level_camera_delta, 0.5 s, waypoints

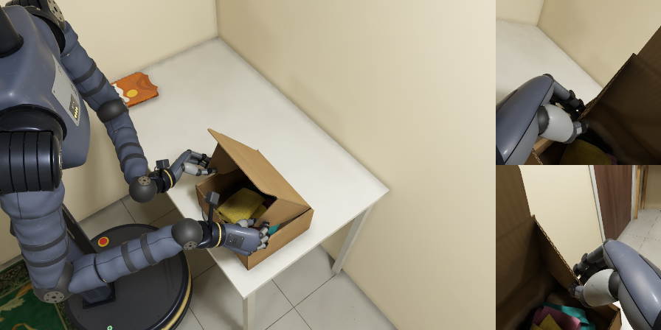R 34 949 493, 43 61 67, 84 0 -54, 1, tips 15 36 124, 22 55 125, 4 50 124, -13 61 121, -28 50 109. L -105 955 685, 91 41 8, 9 0 -100, 7, tips 14 -35 124, 22 -59 128, 4 -55 126, -12 -53 121, -27 -49 109. Base. Camera 1933, 0 81 59, 100 0 0

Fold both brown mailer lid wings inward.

R497516499500499501499t501507498i499492497m500501500r500500500l500501500 L498514496499502501493t503493499i499510497m500503499r500501499l499500500 B500500500
